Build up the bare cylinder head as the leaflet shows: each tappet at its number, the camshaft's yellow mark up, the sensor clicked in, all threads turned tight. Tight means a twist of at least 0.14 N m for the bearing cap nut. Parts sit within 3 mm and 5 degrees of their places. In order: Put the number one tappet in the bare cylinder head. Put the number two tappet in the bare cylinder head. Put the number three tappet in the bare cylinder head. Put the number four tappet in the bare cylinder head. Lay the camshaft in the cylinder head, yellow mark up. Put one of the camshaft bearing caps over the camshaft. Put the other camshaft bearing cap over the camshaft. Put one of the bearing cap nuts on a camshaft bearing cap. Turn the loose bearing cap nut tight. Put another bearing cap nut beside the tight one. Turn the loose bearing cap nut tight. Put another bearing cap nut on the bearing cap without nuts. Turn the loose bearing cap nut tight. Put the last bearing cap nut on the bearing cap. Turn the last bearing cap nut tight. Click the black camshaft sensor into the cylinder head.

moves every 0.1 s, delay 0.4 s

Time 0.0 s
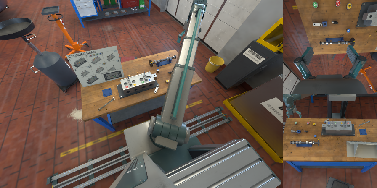C560 R583609439500600500406500466096e576561416 E480560

hold
R497504493500502500500
R492512483500504500460
R488524472500508500460
R485536467500513500460
R485544466500517500469
R485548467500519500500
R486548467500520500500
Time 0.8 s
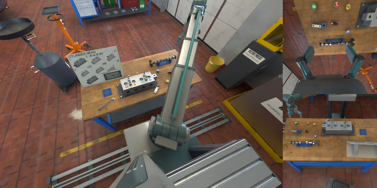C560 R582612435500600500405500469087e575563414 E480560

R486549467500520500500
R486549467500519500500
R485549467500519500500
R485549467500519500500
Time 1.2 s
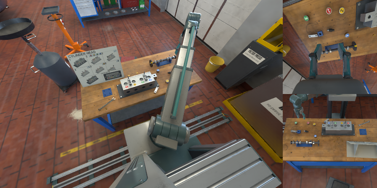C560 R576627423500600500401500488050e570575402 E480560

R485548467500519500500
R486548467500519500500
R486548468500519500500
R488546473500516500500
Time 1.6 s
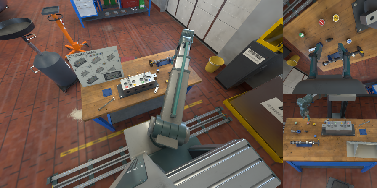C560 R571644412500600500401500512050e565591390 E480560

R491542479500511500500
R494530487
R497516493
hold
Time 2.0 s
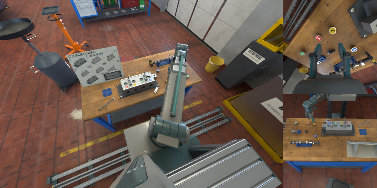C560 R566662400500600500406500535050e560606378 E480560

hold
R500503501
R496516503
R493530505
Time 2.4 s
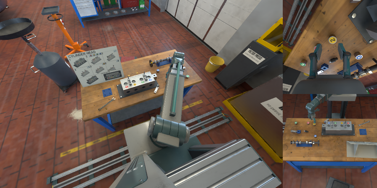C560 R564672396500600500409500541050e557615372 E480560

R492535504
R495530503
R498518501
R499509501
hold
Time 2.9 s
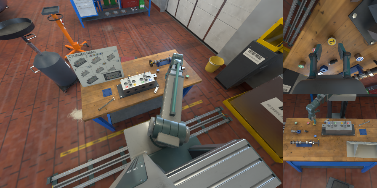C560 R563676397500600500409500541050e556619373 E480560

hold
R500501500
R500500500500500500473
hold
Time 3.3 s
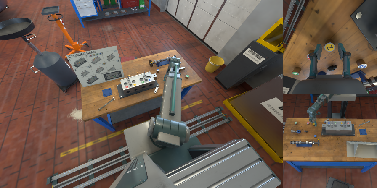C560 R562684397500600500409500541050e556626373 E480560

R500500500
hold
hold
hold
hold
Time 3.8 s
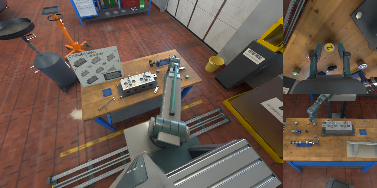C560 R562685398500600500409500541046e555626373 E480560

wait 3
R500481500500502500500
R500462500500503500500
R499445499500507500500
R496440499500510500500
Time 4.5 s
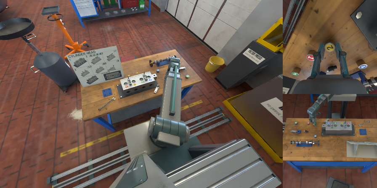C560 R562685398500600500409500541032e556626373 E480560

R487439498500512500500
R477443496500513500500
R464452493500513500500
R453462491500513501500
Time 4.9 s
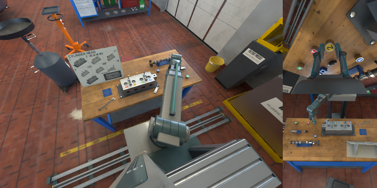C560 R562674397500600500410500545033e555618373 E480560

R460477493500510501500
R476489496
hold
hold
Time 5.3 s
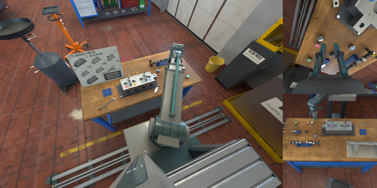C560 R555654396501600500418500558023e550601372 E480560

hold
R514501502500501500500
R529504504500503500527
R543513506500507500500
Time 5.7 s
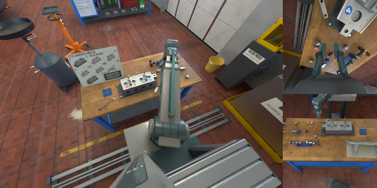C560 R545648395500600500424500565023e542597370 E480560

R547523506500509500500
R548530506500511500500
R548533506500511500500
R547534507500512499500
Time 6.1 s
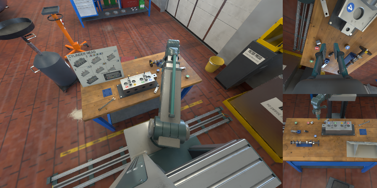C560 R549648395500600500424500565023e545597371 E480560

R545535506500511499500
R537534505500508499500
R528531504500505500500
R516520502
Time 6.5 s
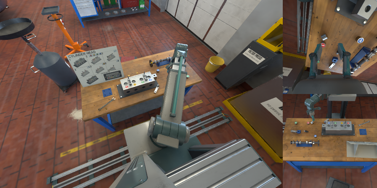C560 R565658397499600500433499574050e559604373 E480560

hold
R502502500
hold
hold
